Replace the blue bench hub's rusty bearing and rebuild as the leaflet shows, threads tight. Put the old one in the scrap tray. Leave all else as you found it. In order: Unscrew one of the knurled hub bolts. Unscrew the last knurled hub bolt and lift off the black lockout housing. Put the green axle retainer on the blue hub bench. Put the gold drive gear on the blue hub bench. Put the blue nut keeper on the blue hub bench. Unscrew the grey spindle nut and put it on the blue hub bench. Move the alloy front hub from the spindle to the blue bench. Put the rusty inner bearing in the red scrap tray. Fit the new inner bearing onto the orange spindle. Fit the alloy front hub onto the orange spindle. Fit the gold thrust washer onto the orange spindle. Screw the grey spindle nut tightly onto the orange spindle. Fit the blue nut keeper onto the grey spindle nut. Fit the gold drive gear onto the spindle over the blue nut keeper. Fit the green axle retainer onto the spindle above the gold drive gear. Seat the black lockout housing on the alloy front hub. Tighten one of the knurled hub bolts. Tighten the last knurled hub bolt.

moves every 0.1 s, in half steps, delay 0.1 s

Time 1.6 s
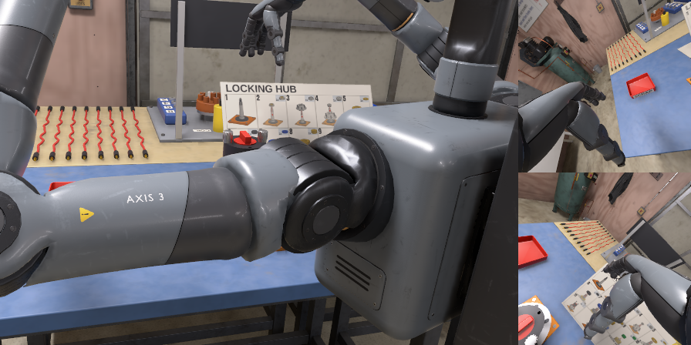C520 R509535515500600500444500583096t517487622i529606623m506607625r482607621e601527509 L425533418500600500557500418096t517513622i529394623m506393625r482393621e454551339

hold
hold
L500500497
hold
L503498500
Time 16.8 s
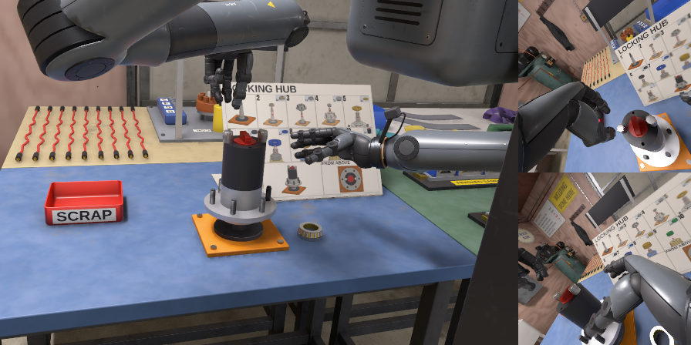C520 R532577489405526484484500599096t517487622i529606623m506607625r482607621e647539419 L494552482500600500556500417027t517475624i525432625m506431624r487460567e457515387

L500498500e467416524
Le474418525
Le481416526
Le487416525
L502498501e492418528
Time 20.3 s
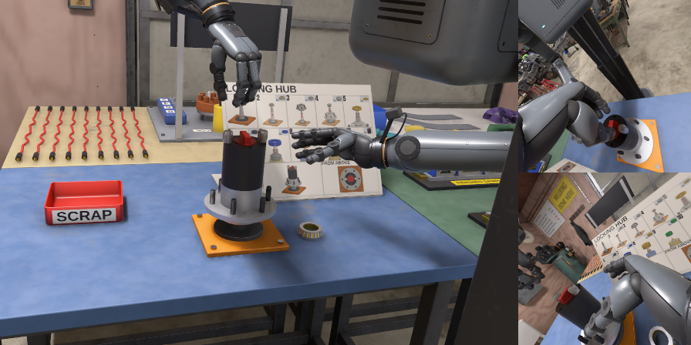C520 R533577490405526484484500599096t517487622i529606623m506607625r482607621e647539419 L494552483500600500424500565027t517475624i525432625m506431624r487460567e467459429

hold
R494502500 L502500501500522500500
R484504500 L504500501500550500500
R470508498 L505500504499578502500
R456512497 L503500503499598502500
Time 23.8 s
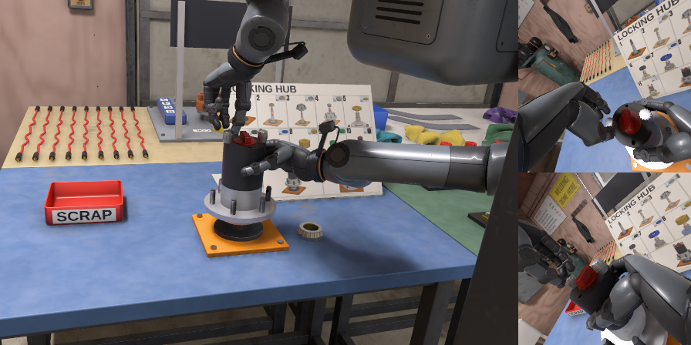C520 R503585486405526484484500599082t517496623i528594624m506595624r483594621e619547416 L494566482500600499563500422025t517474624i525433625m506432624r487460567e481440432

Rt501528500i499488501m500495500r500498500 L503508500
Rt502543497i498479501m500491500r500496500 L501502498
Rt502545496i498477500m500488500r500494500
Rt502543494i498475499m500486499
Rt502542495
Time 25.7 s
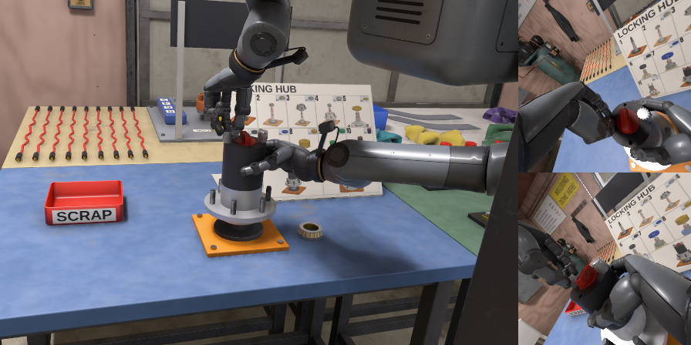C520 R503585486405526485484500599077t517500624i528593625m506594624r483593621e619547416 L494568482500600500565500424014t517470624i525439625m506439625r487460567e482442434

L499500502500426500500t504471489i499512495m500513493
L499498502500406500500m500513493r500500497
L499498502500396500500t505470487i499514495m500515493r500500497
L499498502500392500500t505467485i499515494m500516492r500500497
L499498502500390500500i499516494r500500497
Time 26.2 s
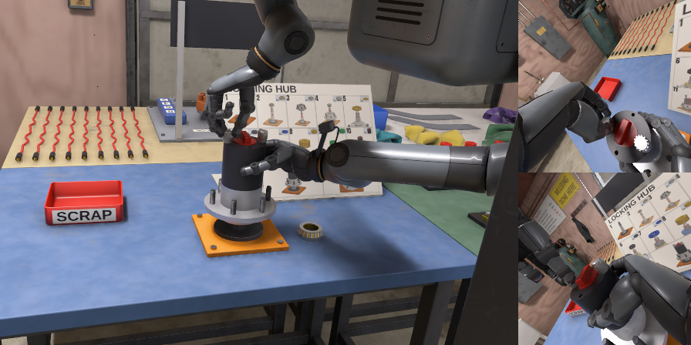C520 R503585486405526484484500599077t517500624i528593625m506594624r483593621e619547416 L494568482500600500597500474010t516466623i525439624m506440624r487460563e484450439

L497500500500390500500t505469486i499515494r500500497
L497500500500392500500t505470487
L498500499501392498500t504472488i499514495m500515493r500499497e490550502
L498500499501392498500t504473489i499513495m500514493
L498500499500392500500t504474489
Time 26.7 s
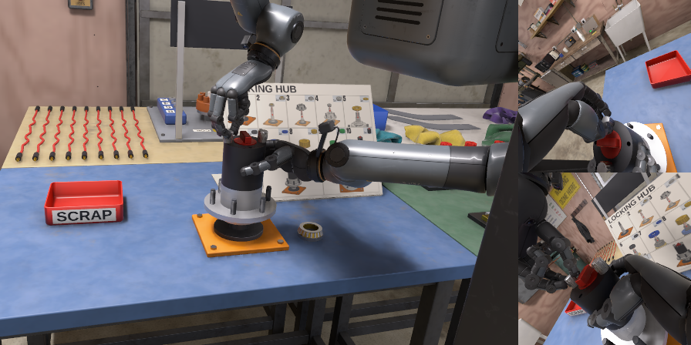C520 R503585486405526484484500599077t517500624i528593625m506594624r483593621e619547416 L494568483500600500563500577010t516466623i525439624m506440625r487460559e483465441

L498500499500392500500i499512495r500499499
L500500497501390498500t504475490m500513494r500498499
L500500497501390498500
L500500497501392498500
L500500497500392500500t504474489m500514493e440500447
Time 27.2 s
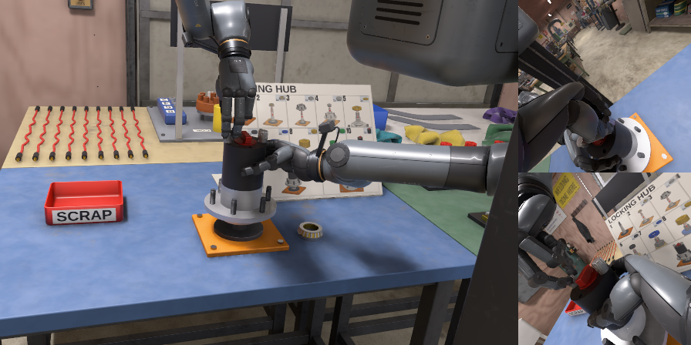C520 R503585486405526484484500599077t517500624i528593625m506594624r483593621e619547416 L494568483500600500475500597010t517466623i525439624m506440625r486458556e473477436

L501500498500390500500
L503500500502390501500
L501500498503392500500t504473489i499514495
L501500498501392498500
L503500500501392498500
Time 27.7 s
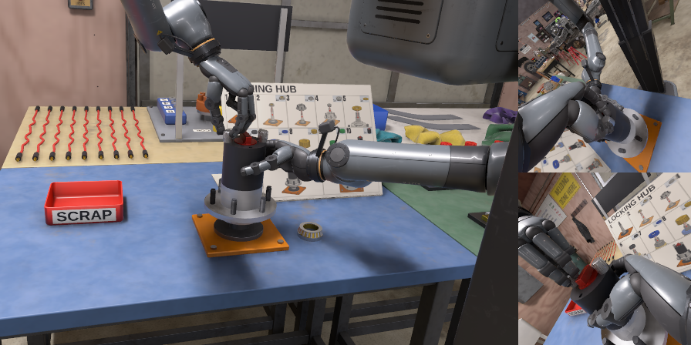C520 R503585486405526484484500599077t517500624i528593625m506594624r483593621e619547416 L494568482499600500402500517010t517466623i525439624m506440624r486457556e456475418

Re500502500 L504500501500390500500e467464433
L504500501500390500500
L504500501500392500500
L507500504501392498500
Rt504543495r500494500 L508498506501392498500
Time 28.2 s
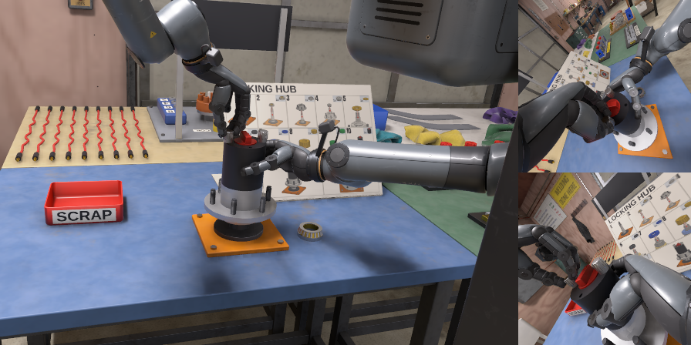C520 R503585486405526484484500599077t517500624i528593625m506595624r483593621e619547416 L494568482500600499435499424010t517466623i525439624m506440624r486457556e449465403

L505498507502392501500e547434563
L502498507502390501500e528486544
L500500503499390502500i499512496e505536525
L497500500497392503500e501562527
L498500499499392502500t504474490i499512496
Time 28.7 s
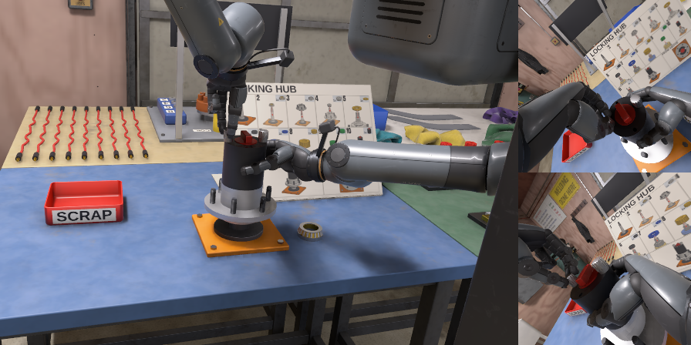C520 R503585486405526484484500599077t518501624i528594625m506595624r483593621e619547416 L495568482501600500534500406010t517466623i525440624m506440624r486457556e456456414

L500500503499394502500
L502500504499402502500t503475490m500512494e534534552
L500500503499416502500t503476490i499511495
L502500501499450502500t503476491i499511496
hold
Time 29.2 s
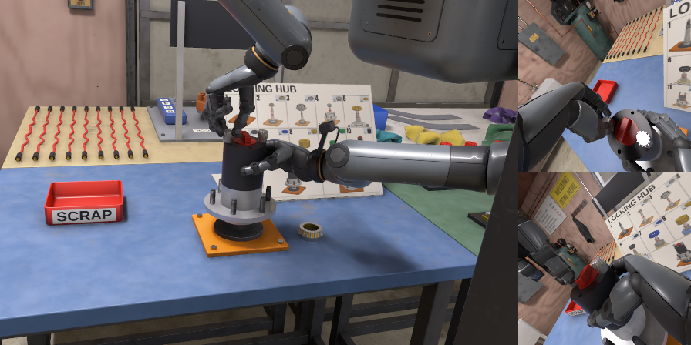C520 R503585486405526484484500599077t517501624i528594625m506595624r483594621e619547416 L495568482500600500596499473010t517466623i525439624m506440624r486457556e462468426

L500500500502498501500t503479492i499511497m500511495
Lt502482494i499509497m500509496
hold
Lt502486496i499507498m500507497
L499498502t501495499i500502500m500502499
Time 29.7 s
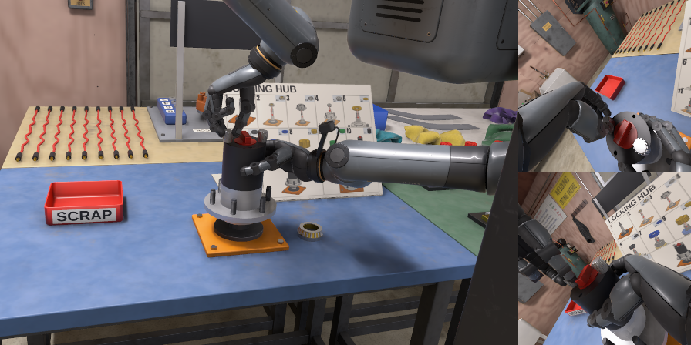C520 R503585486405526484484500599077t517501624i528594625m506595624r483594621e619547416 L495568482500600500598500480010t517466624i525439624m506440624r486457556e463469427

L499496502500502500500t500501500i500499500m500499500
L499492502500506500500i500499500m500499500
L499486502500514500500t500501500i500498500m500498500
L500488500500542500500t500501500i500497500m500498500e484472479
L500496500500574500500t500505500i501494500m500494500r500501502e476468464
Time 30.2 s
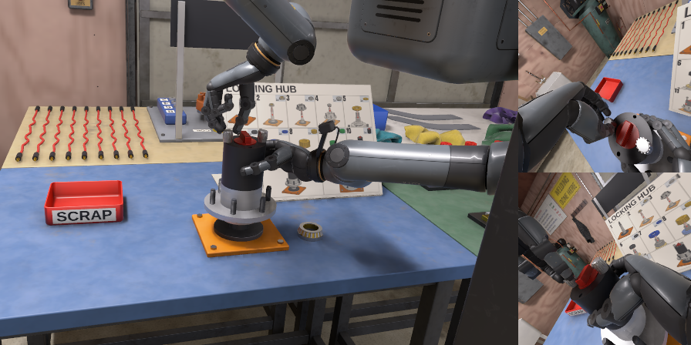C520 R503585486405526484484500599077t517501624i528594625m506595624r483594621e619547416 L494566483500600500596500470015t517469624i525437625m506438625r486457556e462468426

L501500498500596500500i500496500r500501505
L501500498500606500500r500501505e460470435
L501500498500610497500r500501505e458482426
L501500498498610499500r500501505
L498500499500610500500r500501505
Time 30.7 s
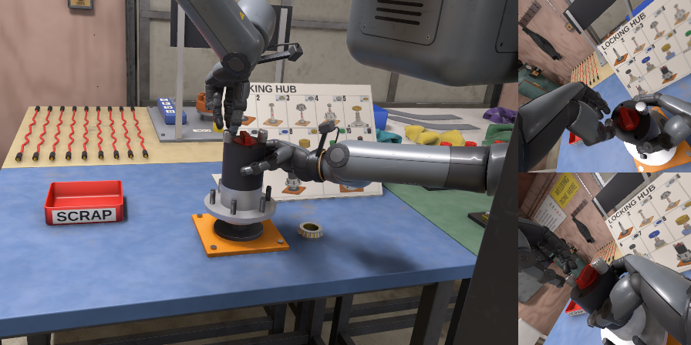C520 R503585486405526484484500599077t517501624i528594625m506595624r483594621e619547416 L494565482500600499542500409025t517474624i525433625m506433625r487458561e454460411

L497500500501610498500
L499500502501610498500
L499500502501610498500
L500500500498610499500e511508530
L500500500498610499500
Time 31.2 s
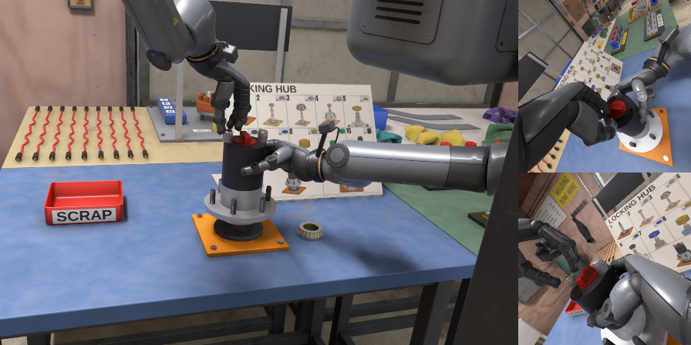C520 R503585485405526484484500599077t517501624i528594625m506595624r483594621e619547416 L494566482499600501435500424025t517474624i525433625m506433625r487459566e451458404

L499502502497610500500
L500500503498610499500
L502498504498610499500
L502498504500610500500
L503500503499610502500e554538569
